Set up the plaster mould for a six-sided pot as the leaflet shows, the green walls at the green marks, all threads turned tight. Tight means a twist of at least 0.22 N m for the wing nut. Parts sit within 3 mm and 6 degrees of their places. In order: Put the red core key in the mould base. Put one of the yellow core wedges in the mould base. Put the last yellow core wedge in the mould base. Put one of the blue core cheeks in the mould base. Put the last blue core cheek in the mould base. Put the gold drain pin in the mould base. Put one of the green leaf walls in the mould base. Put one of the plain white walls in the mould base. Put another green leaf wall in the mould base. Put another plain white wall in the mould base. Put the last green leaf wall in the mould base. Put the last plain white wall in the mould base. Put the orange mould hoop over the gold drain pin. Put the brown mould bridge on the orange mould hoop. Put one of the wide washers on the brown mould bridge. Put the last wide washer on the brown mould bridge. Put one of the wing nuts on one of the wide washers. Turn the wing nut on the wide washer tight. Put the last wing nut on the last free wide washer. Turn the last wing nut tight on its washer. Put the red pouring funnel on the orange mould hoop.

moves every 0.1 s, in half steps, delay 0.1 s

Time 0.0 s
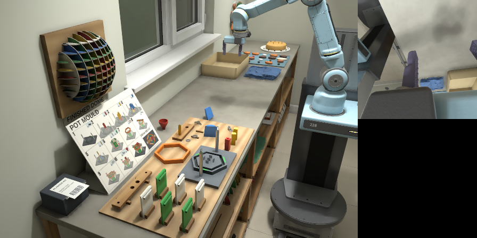C527 R573611649499600500410499543072e645534619

hold
B502500500
B509500500
B518500500
B527500500
B535500501
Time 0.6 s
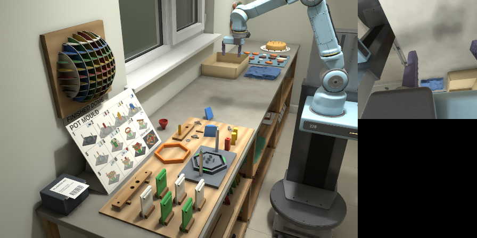C527 R570611644499600500410499543072e643534616

B543500501
B549500500
B555500500
B559500501
B563500501
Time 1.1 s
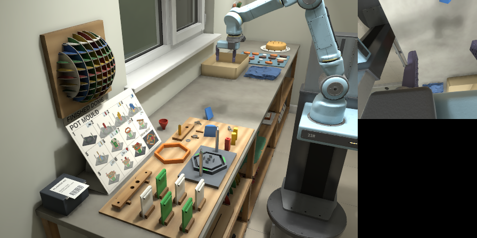C527 R559611621499600500410499543072e633534594

B566500501
B568500501
B568500501
B566499500
B563499500
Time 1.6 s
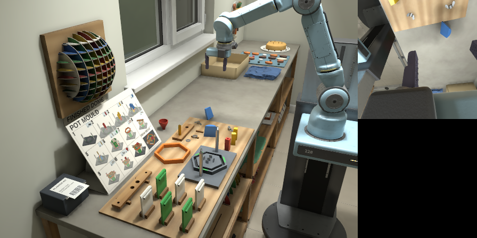C527 R543611587499600500409499542072e617534562

B560500501
B556500501
B551500500
B545500500
B536499501
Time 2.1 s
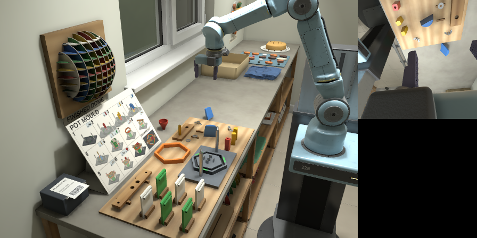C527 R530611559499600500409499542072e604534533

B528499501
B520500500
B512501500
hold
hold
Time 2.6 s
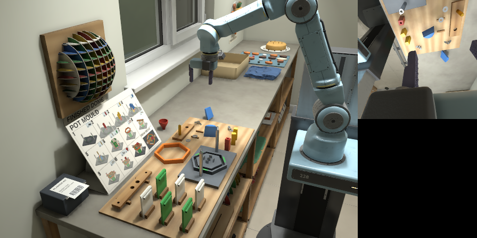C527 R525611548499600500409499542072e598534520

hold
hold
hold
hold
R504512498500510500500
R510528499500522500500
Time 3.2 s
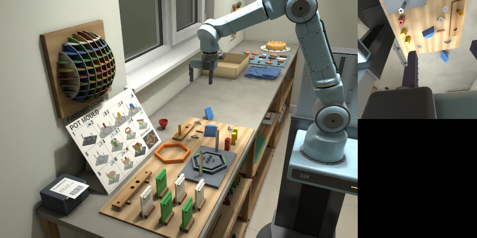C527 R525611549499600500409499542072e598534520

R518552498500540500500
R524576496500558500500
R531598495500574500500
R537612493500584500460
R537614493500588500460
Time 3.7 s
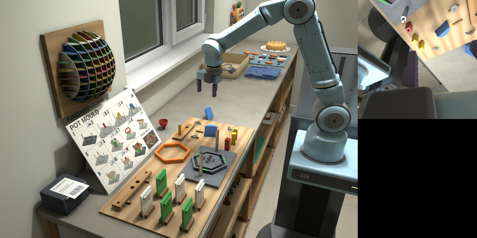C527 R531628548499600500436499577072e595535519

R539614494500590500460
R537614493500588500468
R537614493500588498500
R533602495500580498500
R528584497502568500500
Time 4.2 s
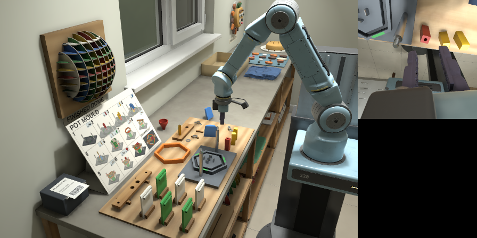C527 R541660546500600500514500599030e580543518

R520558498502548500500
R512538497500528500500
R506518499500512500500
R502504500500504500500
hold
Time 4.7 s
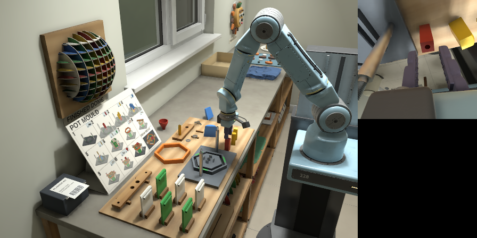C527 R546674546500600501551500586030e571550521

hold
R500506502
R500512502
R502522504
R502526504500500502500
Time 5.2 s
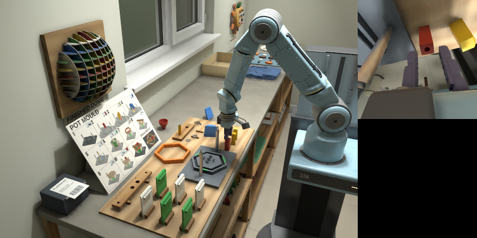C527 R546676546500600500551500586030e570550522

R502522504
R502512502
R502506502
hold
R500500500
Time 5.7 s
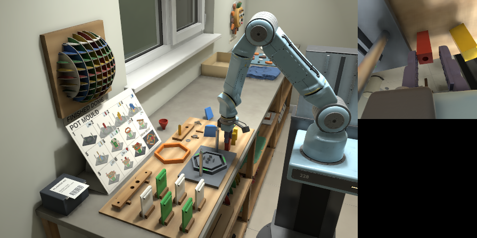C527 R546680547499600500552500586030e568553526

R500500498500500500470
hold
hold
hold
hold
hold
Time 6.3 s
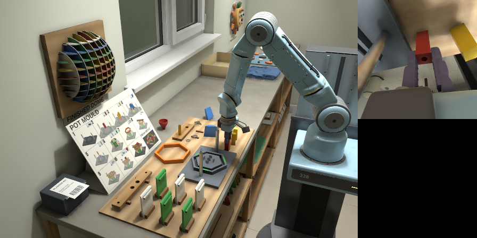C527 R546680547499600500552500586019e568553526

hold
hold
R500486500
R500468500
R500442500
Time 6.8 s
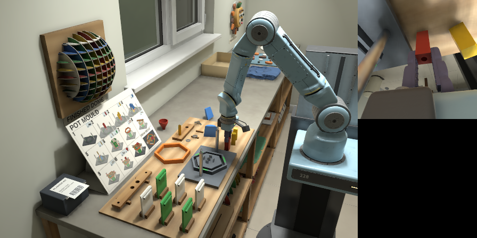C527 R546678547499600500552500586019e569552525

R500418500
R498396498
R495386493
R484392480500498498500
R473406463500496498500
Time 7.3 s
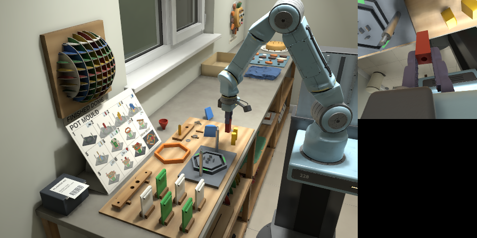C527 R545653546499600500551500586019e584540514

R457432446500494500500
R448462433500494500500
R444502428498494500500
R446538431498494500500
R451570439500494500500
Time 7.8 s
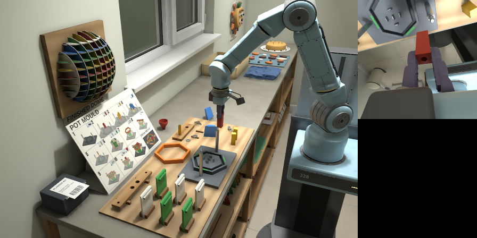C527 R533642529500600500547500588019e590536504

R457590446500494500500
R464592452
R471580463500496502500
R480558476
R489536487
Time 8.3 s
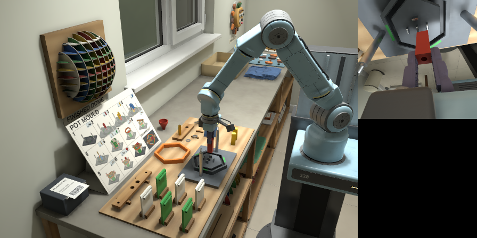C527 R524664516500600500543500590019e572548498

R496514496
R498504498
R500500500
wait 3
R500502500
R502504500498500502500
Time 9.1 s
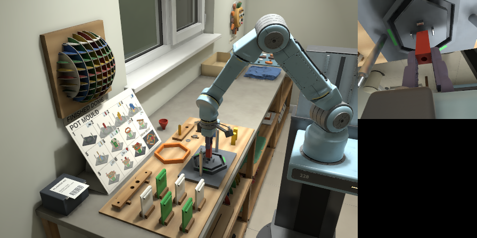C527 R523667515499600500543501590019e569551497

R502506500
R500508500498500500500
R500508498
R500506500
hold
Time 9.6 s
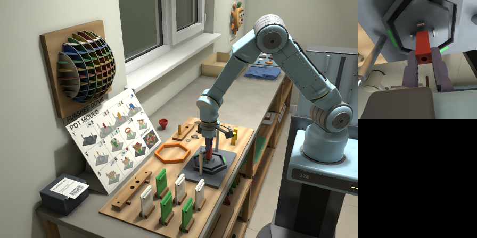C527 R523669515499600498543502590019e568552498

hold
hold
hold
R500506500
R500512500
R500514500
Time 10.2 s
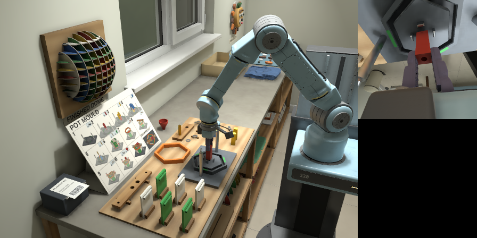C527 R523670515499600498543502590019e568552499

R500512500
hold
R500502500
hold
hold
R498500498500500500510
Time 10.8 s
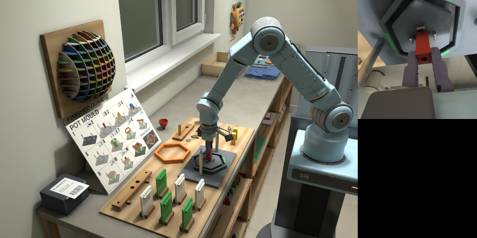C527 R523672515499600498543502590019e566554499

R498498498500500500509
R500486498
R502470502500502500500
R509450513500510500500
R519436530500522500500
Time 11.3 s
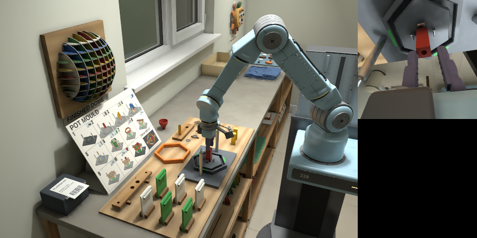C527 R523668515499600498544502590028e568552498

R535428554500542500500
R548430571500558500500
R555446581500566498500
R558468588500572498503
R558502590500572498500
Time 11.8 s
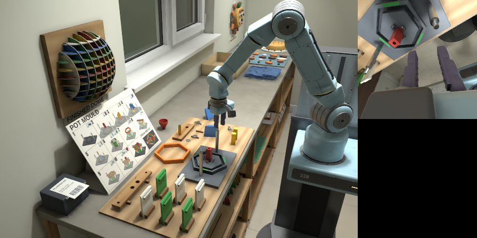C527 R534651533498600499581502559028e581542501

R556532586500568498500
R554560583500566498500
R551576577500562498500
R544580566500554498500
R533570551500542498500
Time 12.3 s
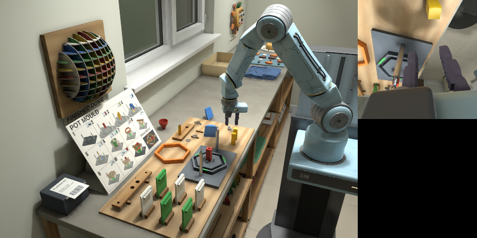C527 R549664555499600500600501500031e574546512

R523552532502526500500
R510532517502514500500
R503514506
R500504502
hold
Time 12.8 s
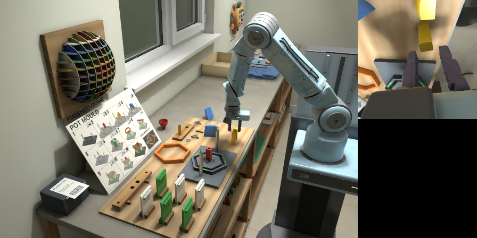C527 R553674562500600500598500482031e567554521

hold
R500504500
R502508500
R502518502
R502524502
R502526500
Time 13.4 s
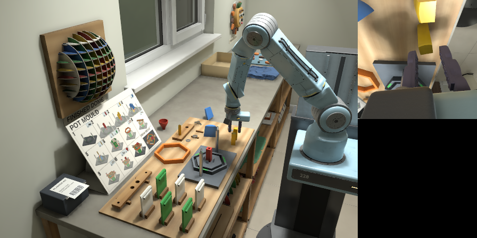C527 R553676562500600501599500483031e566555523

R504522500
R502514498
R502508500500498500500
hold
hold
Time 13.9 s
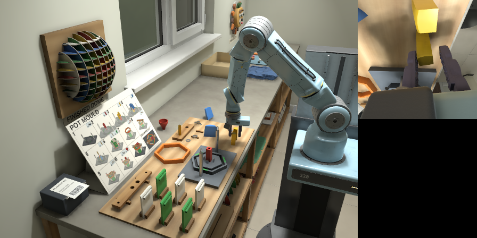C527 R554681562500600501599500483031e564557526

hold
R500500498500500500469
hold
hold
hold
hold
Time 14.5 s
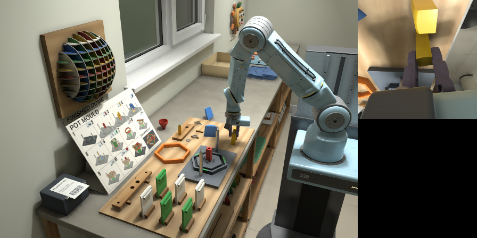C527 R554681562500600500599500484019e564557526

hold
hold
hold
R500486500
R498470500
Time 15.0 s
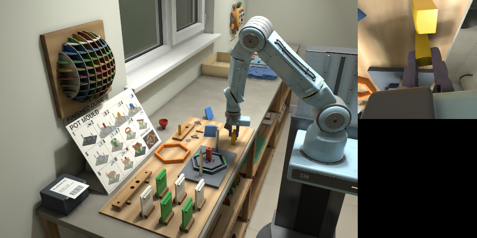C527 R554681562500600500599500484019e564557526

R495446493500496500500
R489424487500488500500
R478408474500476500500
R466402461500466500500
R455404446500456500500
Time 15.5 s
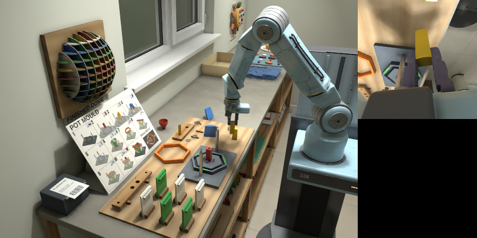C527 R550662558499600500600501496019e572548515

R446406437500446500500
R440418432500440498500
R438436430500438498500
R435462422500434500500
R431490417500430502500
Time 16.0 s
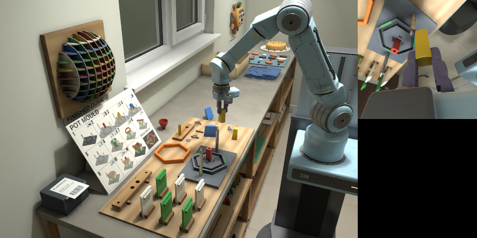C527 R535640540500600501588500547019e586539502

R429520419500430500500
R433544423498434500500
R446568437498446500500
R462582456500462502500
R480588476500480502500
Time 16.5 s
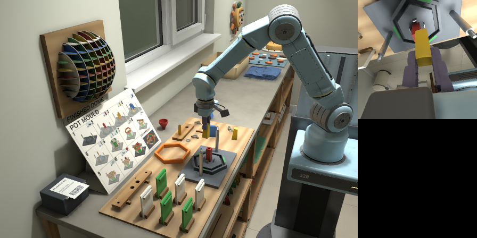C527 R519651520500600500548500588019e577545497

R493586491
R500566500500500500500
R502540502
R502518502
R500506502
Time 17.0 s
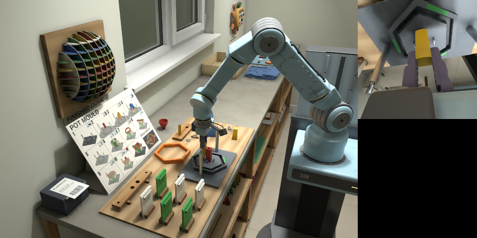C527 R517668518500600500542500591019e566554497

hold
hold
R502502498
R504502498
R504506496
R504510498500500502500
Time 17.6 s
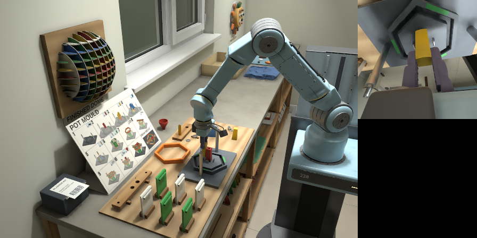C527 R518669517500600500543500590019e566554497

R504516498
R502518500
R500518500
R500514500
hold
